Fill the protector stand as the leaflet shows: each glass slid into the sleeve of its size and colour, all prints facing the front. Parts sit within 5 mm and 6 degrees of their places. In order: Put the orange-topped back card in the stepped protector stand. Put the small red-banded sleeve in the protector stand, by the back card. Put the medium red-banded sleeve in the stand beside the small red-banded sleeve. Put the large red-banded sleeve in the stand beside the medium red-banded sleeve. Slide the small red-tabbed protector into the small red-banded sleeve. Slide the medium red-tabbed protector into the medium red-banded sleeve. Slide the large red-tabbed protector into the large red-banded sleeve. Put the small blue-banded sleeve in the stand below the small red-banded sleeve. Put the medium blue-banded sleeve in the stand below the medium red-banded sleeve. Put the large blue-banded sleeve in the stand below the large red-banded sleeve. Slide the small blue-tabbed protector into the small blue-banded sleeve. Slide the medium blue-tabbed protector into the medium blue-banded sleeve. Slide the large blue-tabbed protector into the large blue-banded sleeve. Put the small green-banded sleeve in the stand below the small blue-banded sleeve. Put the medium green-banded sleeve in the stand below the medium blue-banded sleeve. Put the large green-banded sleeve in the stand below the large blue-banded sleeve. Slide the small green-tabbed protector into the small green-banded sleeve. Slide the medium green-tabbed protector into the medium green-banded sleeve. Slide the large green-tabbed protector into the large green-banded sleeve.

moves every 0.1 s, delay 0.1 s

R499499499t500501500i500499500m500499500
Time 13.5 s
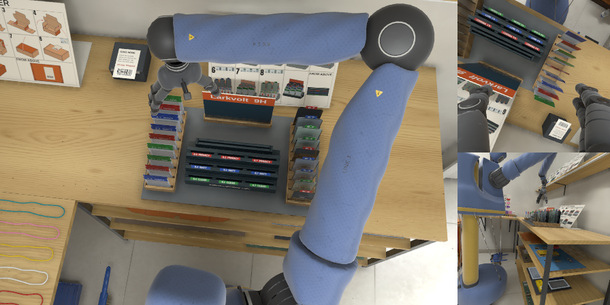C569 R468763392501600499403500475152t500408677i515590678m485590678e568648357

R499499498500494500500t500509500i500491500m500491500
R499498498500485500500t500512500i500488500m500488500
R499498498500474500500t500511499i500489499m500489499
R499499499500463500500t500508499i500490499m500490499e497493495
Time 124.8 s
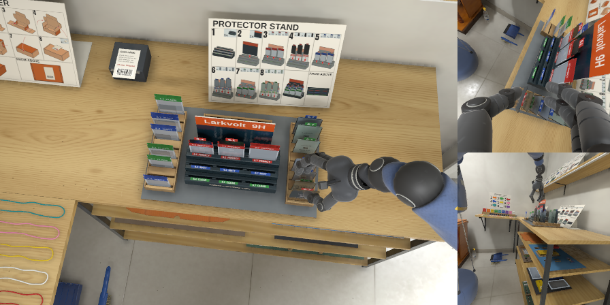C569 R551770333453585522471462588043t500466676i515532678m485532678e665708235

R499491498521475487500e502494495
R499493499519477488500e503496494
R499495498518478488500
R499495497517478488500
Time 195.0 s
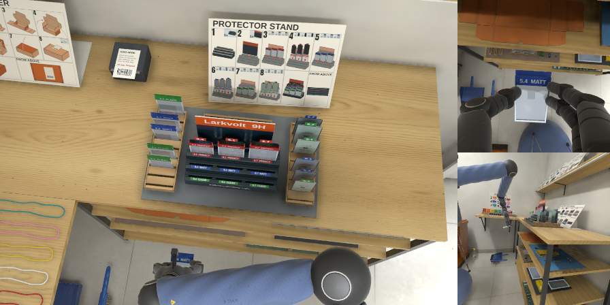C569 R461844287505595531599498489047t500465676i515534678m485534678e553714267

R499480499e500482501
R499484499e500485502
R499488499e501490502
R499493499e500495501
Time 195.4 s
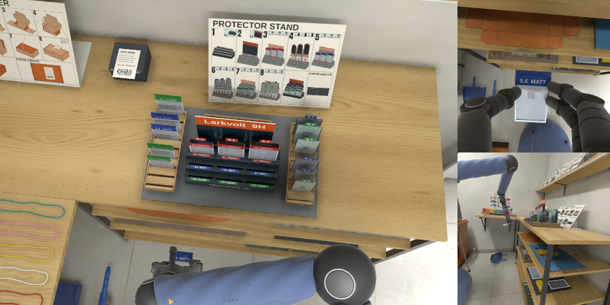C569 R461837287505595531599498489047t500465676i515534678m485534678e552707267

Re502501501
hold
hold
hold
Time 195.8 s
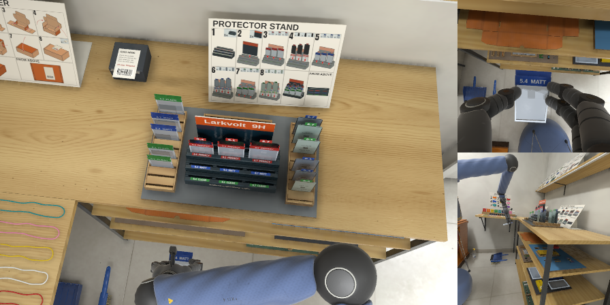C569 R461837287505595531599499489047t500465676i515534678m485534678e553707267

R500491500e497485494
R500483500501500499500e493470487
R500473500503500499500e495468485
R500467500504500499500e500474487
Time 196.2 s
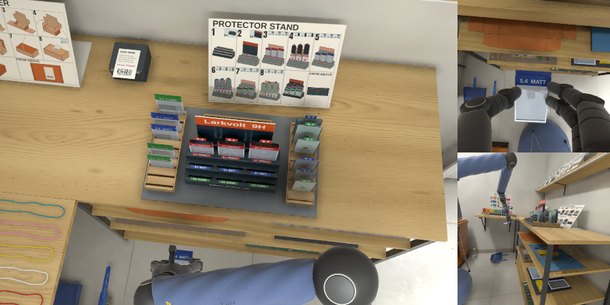C569 R462831287506594533599498489047t500465676i515534678m485534678e550697263

R501461501506500499500
R502459501508500499500e500470483
R501457501509500499500e493457473
R501457502509501499500e490454469
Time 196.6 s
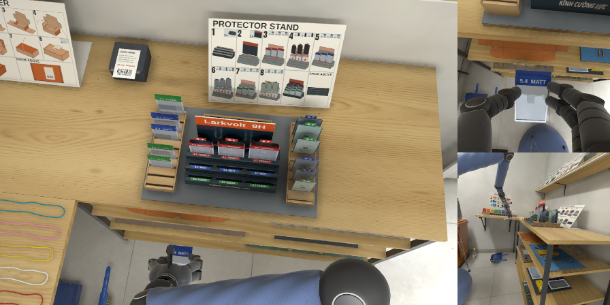C569 R463814288506590543599498489047t500465676i515534678m485534678e549682254

R501457504510501498500e493463474
R503459508510500498500e498473479
R504461513511500498500
R504463517512500499500e499479482
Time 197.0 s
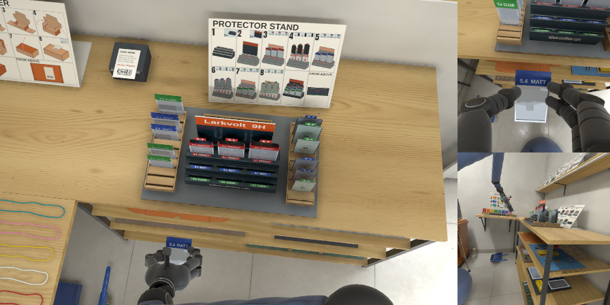C569 R464797292509582556599498488047t500465676i515534678m485534678e548668243

R504467521512500499500e491473475
R506469525513500498500e487473475
R505473529514500498500e489484484
R506478532514500498500e492495494
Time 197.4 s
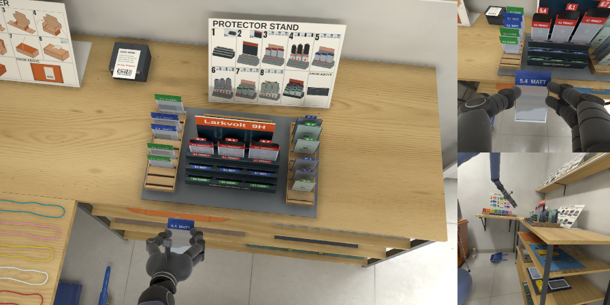C569 R467783303510570570599498488047t500465676i515534678m485534678e544658234

R508481535516500498500e490499499
R508483535517500498500e487501502
R507485535518500498500e483505504
R507488536518500498500e480508507
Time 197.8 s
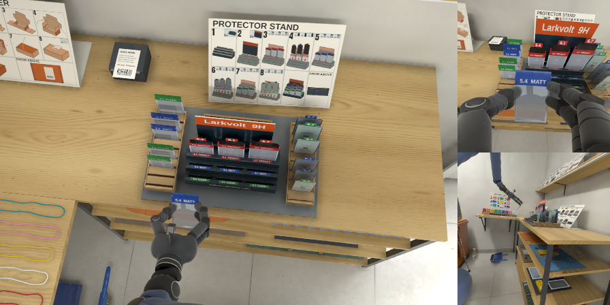C569 R470776319512552584599498487047t500465676i515534678m485534678e539658233

R507494537519500498500e476513511
R507500538519500498500e471519516
R508507539519500498500e467526520
R508512538518500498500
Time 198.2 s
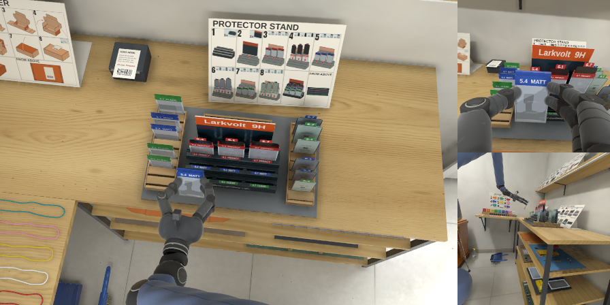C569 R474775337513529595599499487047t500465676i515534678m485534678e528664239

R506516534517500498500
R505517530515500498500
R503519523512500498500
R502520515510500499500
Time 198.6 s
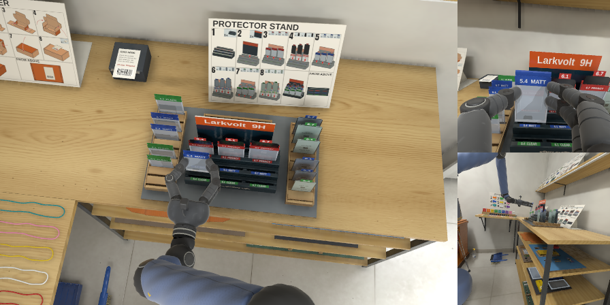C569 R477781351513508599599499487047t500465676i515534678m485534678e516678248

R501517508507500499500
R500512504504500499500
R499506500
hold
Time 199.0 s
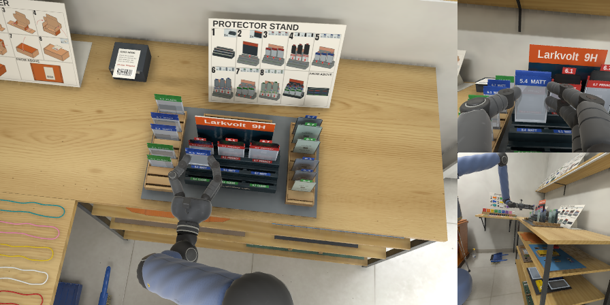C569 R477787353513502599599499487047t500465676i515534678m485534678e510686251

hold
hold
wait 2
R499502501501500500500
R500504502
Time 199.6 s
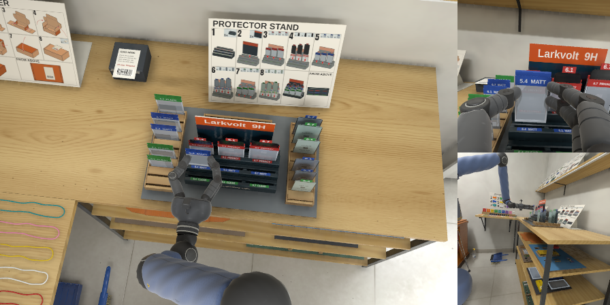C569 R477787353513502599599499487047t500465676i515534678m485534678e509687252

R500507503e498509505
R499507503e497508504
R499506502
R499505501
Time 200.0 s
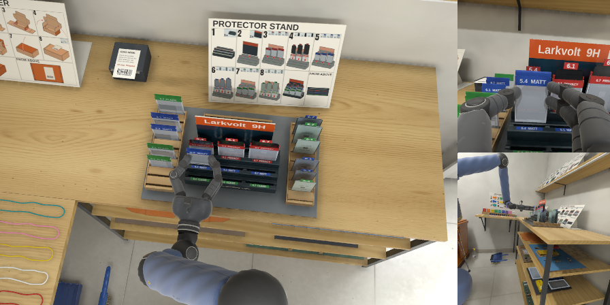C569 R477790355513501599599499487047t500465676i515534678m485534678e507690253

R500503500
R500502499
hold
hold
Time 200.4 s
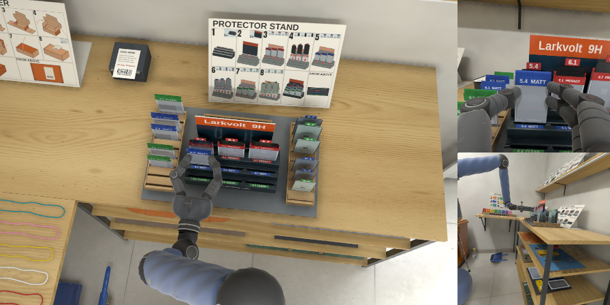C569 R477792355513501599599499487047t500465676i515534678m485534678e507691254

hold
hold
hold
R498498498
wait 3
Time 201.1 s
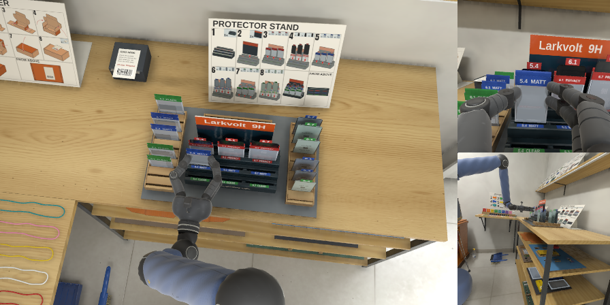C569 R477792355513501599599499487047t500465676i515534678m485534678e507691254

R499500499
hold
R499501498
R499502498
R499503499
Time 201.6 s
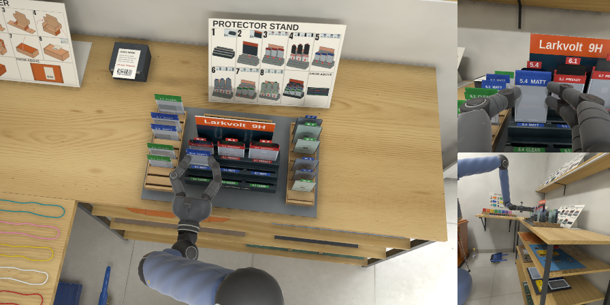C569 R477793355513501599599499487047t500465676i515534678m485534678e506692254

R499504499
R499504498
R499503498
hold
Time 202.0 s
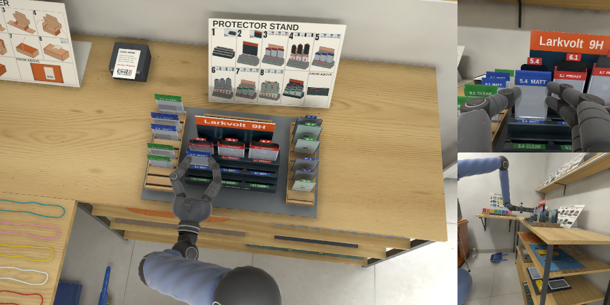C569 R477795355513501599599499487047t500465676i515534678m485534678e506693255

R499500499
hold
hold
R499502498
R499506498
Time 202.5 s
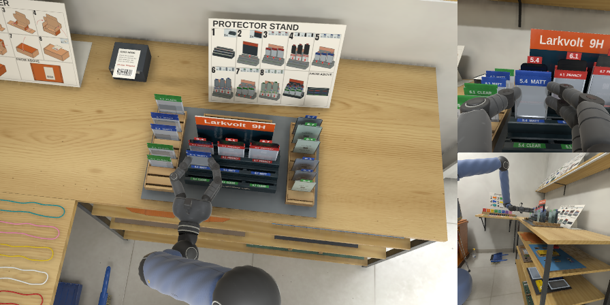C569 R477795355513501599599499487047t500465676i515534678m485534678e506694255

R499510499
R499512499
R499510499
R499507499
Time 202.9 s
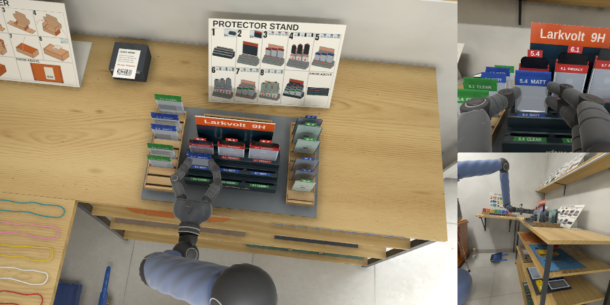C569 R477800355513501599599499487047t500465676i515534678m485534678e504698257

Rt500501500i500500499m500501500
R500500499t500494500i500505500m500506500
Rt500491500i500509500m500509500
Rt500491501
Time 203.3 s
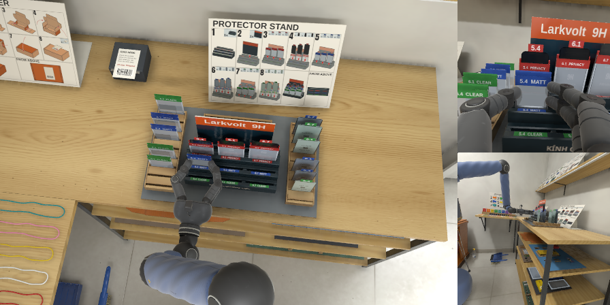C569 R477802355513501599599499487052t500462676i515536678m485537678e504699257

hold
hold
Rt500499500
hold
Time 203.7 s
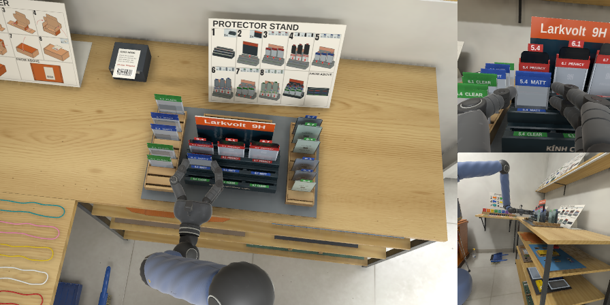C569 R477802355513501599599499487065t500455677i515543678m485543678e504699257

hold
R498496494e497497498
R498493489500499501500e493493494
R497487485e491486490
R496481484499500500500t500496500i500504501m500504500e491481486
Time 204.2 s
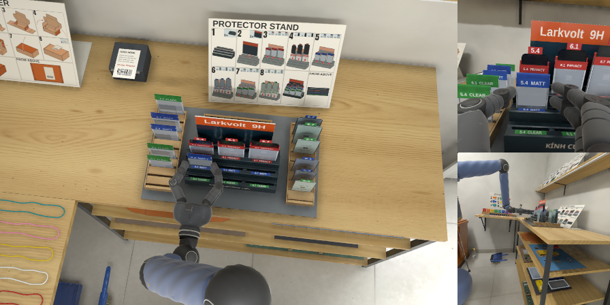C569 R477799352512501599599500488065t500455677i515543678m485543678e501696254

R486474490498501499500t500488500i500512501m500512500
R475471498495500498500i500511500
R465471509492500498500e530478497
R460470517489499498500e540485503
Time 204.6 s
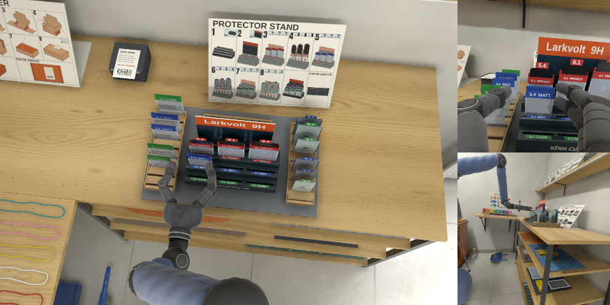C569 R467789351513507599599497488087t500444677i515554678m485554678e504685249

R458474525488498498500e542496510
R459478531488498498500e538508516
R465487537488498498500e534523523
R472494543488497497500e524525520
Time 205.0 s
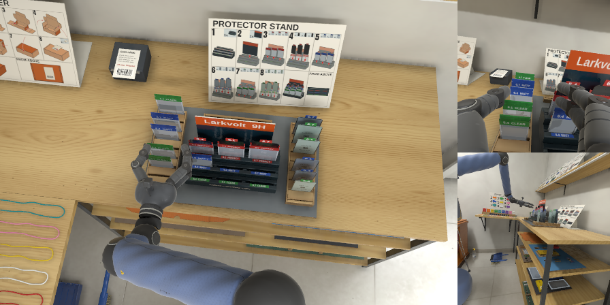C569 R450781364513525596599491489089t500443677i515555678m485555678e518688255

R483501544488497498500
R492505541489497498500
R501510534491498498500e511520513
R506513526493498499500e518528518
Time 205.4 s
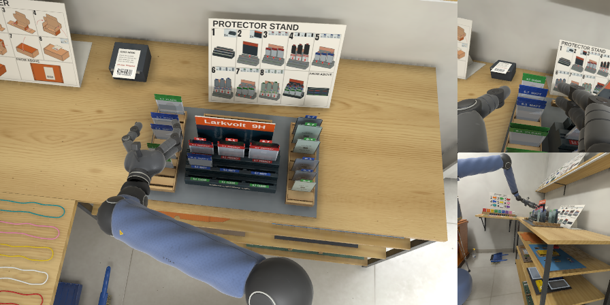C569 R446784381513539591599486492089t500443677i515555678m485555678e521695260

R505515515e516525515
R503514505e508517509
R499507499
hold
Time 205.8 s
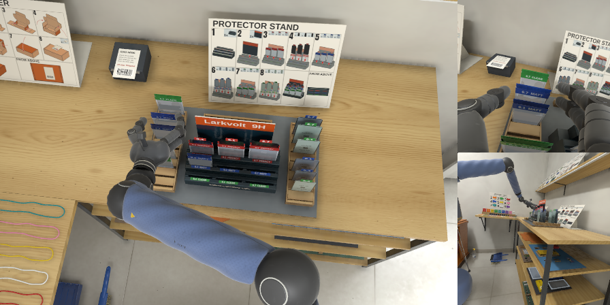C569 R448790386512542590599486494089t500443677i515555678m485555678e525702264

hold
R500504499
R499509499500500499500t500503500i500497500m500497500
R499513499i500498500m500498500
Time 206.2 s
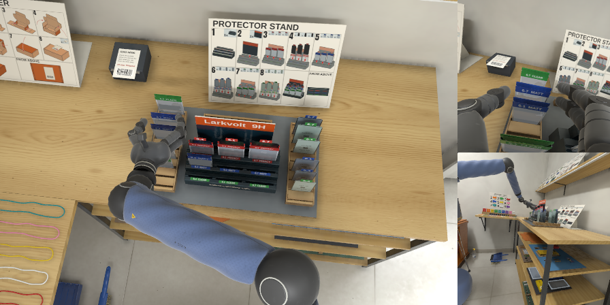C569 R448792385512542590599485494088t500444677i515554678m485554678e524703264

R498513498i500498500m500498500
R499512498t500502500i500498500m500498500
R499509498t500505500i500495500m500495500
R499504499t500501500i500499500m500499500
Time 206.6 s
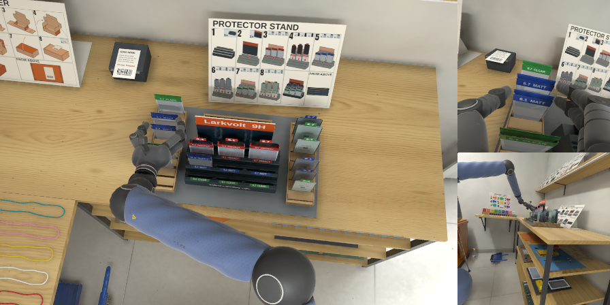C569 R448797385512542590599485494081t500447677i515551678m485551678e524706265

R499500499t500499500m500501500
Ri500502500
Rt500504500i500496500m500496500
Rt500503500i500497500m500497500
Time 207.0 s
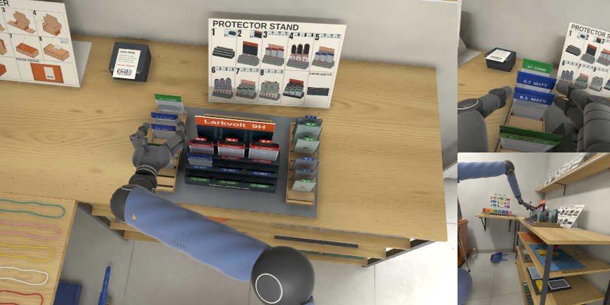C569 R448798385512542590599485494081t500448677i515551678m485551678e524706265

Ri500497500m500497500
Rt500502500
Rt500505499i500496500m500496500
hold
Rt500505500i500496500m500495500
Rt500505500i500497500m500494500
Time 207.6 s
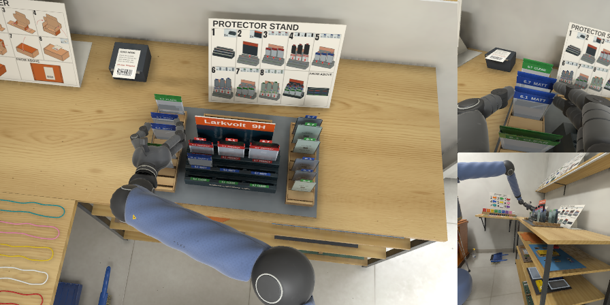C569 R448797385512542590599485494072t500452676i515545678m485549678e524706265

Rt500504500
Ri500499500m500495500
Rt500502500i500501500
R499498499t500501500m500496500
R499491499i500502500
R499483499m500497500
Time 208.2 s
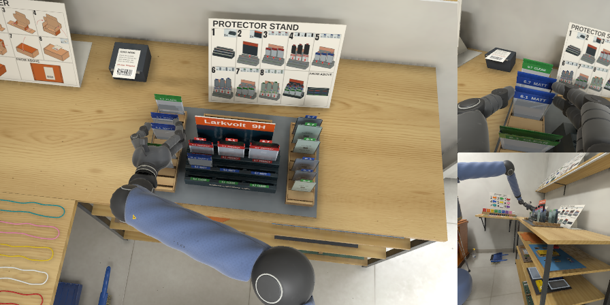C569 R448796385512542590599485494072t500452677i515544678m485549678e524706265

R500473499
R500467498m500496500
R499460493t500503500i500499500m500495500
R498457488
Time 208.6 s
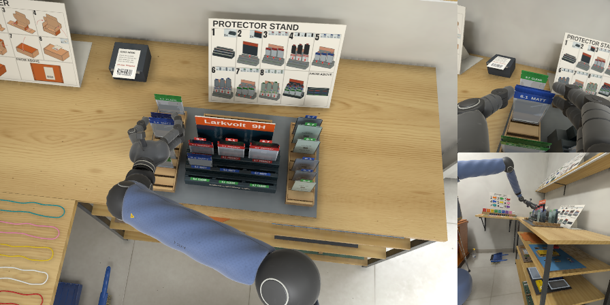C569 R448783384512542590599485494073t500452677i515545678m485549679e526698262

R500454481m500495499
R502454476m500496499
R507456471
R511459468e516470483
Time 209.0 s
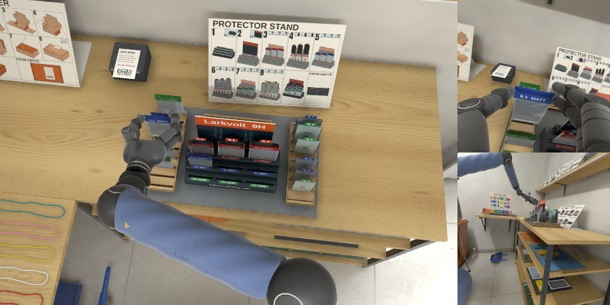C569 R449764375511542590599485494072t500451677i515544678m485548678e531686256

R520464469
R527469471499501500500t500502500i500501500
R537477474m500497500
R544484478
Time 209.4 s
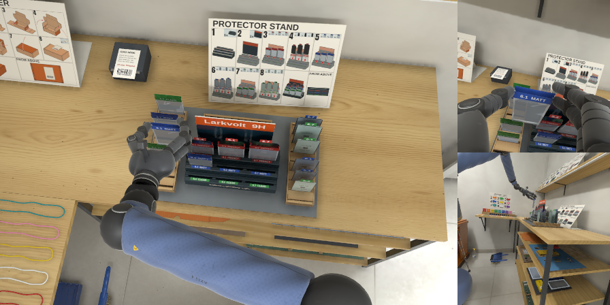C569 R461751363512542590599486494073t500451677i515545678m485548678e544674248

R549490483m500496500
R551497487t500503499i500499500e548494490
R551505491t500504499m500495500e547499492
R550511494e546505495
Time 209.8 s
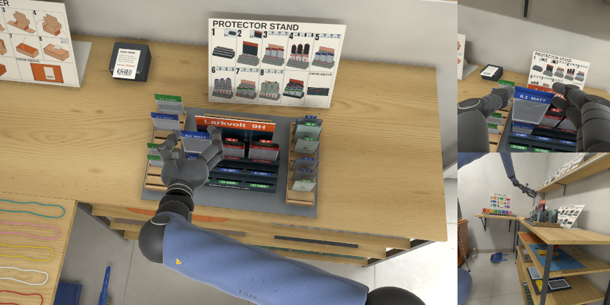C569 R482750357512542590599486494072t500452677i515545678m485549678e565670243

R544519496t500503500m500496500e540510499
R536526498t500502500
R524532500i500501500
R512535501t500502500m500496500
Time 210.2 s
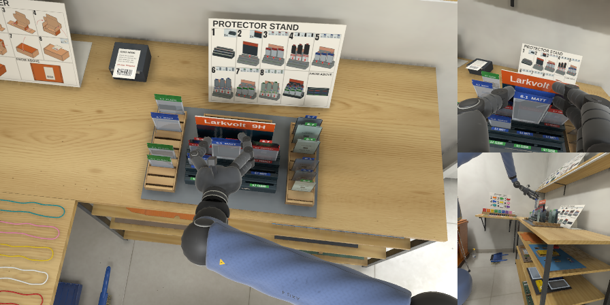C569 R498761356512543590599486494072t500452677i515544678m485549678e579675244

R502535500
R497532500
R496524499e493513511
R499516498t500503500i500499500
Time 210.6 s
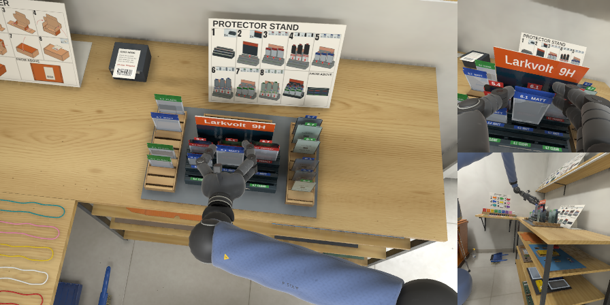C569 R499775357512543590599485494073t500451677i515545678m485549678e577681249

R499506498
hold
hold
hold
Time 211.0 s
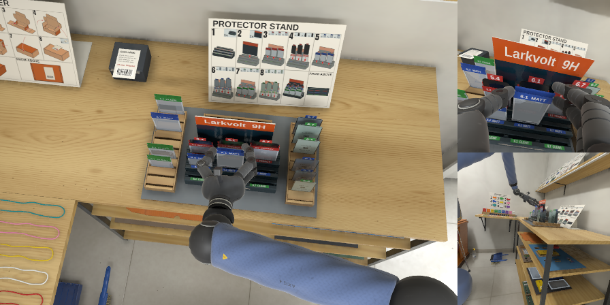C569 R499777357512543590599485494072t500452677i515544678m485549678e577682249

Rt500502500
Ri500501500
hold
hold
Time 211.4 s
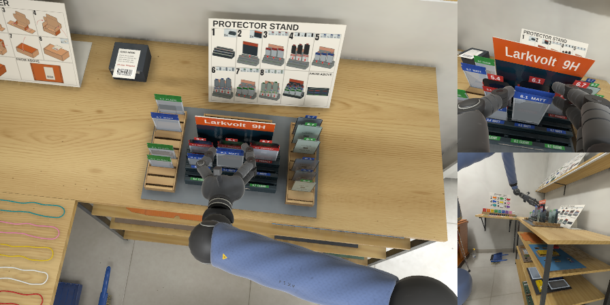C569 R499777357512543590599485494073t500452677i515545678m485549678e577682250

hold
Ri500499500
Rt500503499m500495499
hold
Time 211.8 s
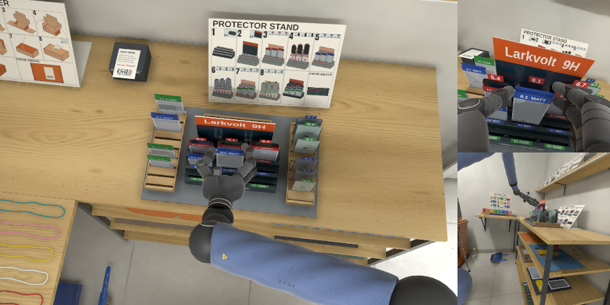C569 R499777357512543590599485494072t500452677i515544678m485548678e577682250

hold
R498501499500501499500
R498503500i500501500m500497500
R498504500t500502500
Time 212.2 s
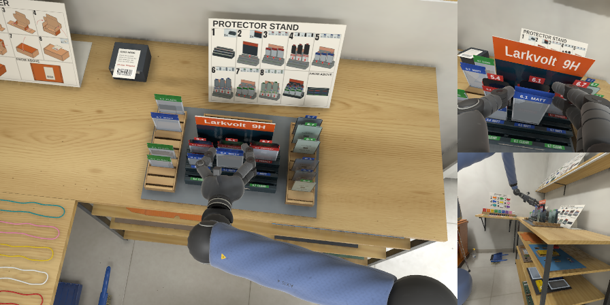C569 R499778357513543589599485493072t500451676i515544678m485548678e575682250

R499503499
R499503499
R499503499t500503500m500496500
R499504499i500499500
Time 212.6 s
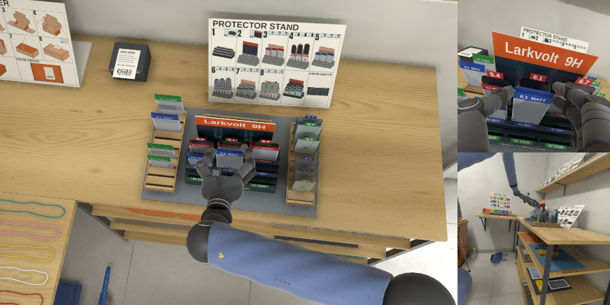C569 R499780357513543589599485493073t500451676i515545678m485548678e575684251

R499504498
R499503498
hold
Rt500502500i500501500
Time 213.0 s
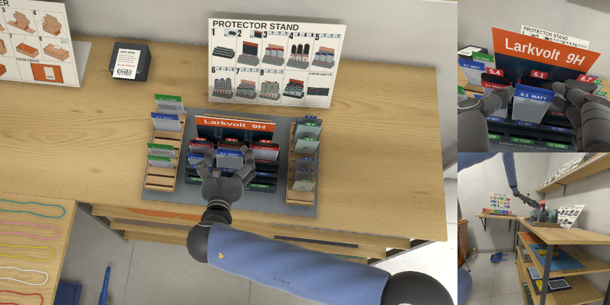C569 R499782357513543589599484493072t500452677i515545678m485548678e574684252

Rm500497500
Rt500501500
R499498500
R499496499t500502500
R499495499i500499500m500496500
R499494499
R499494499
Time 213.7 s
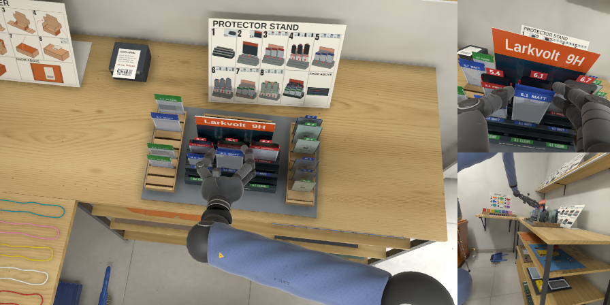C569 R499781357513543589599484493072t500452677i515545678m485548678e575684251

R499494499
hold
Ri500501500m500498500
hold
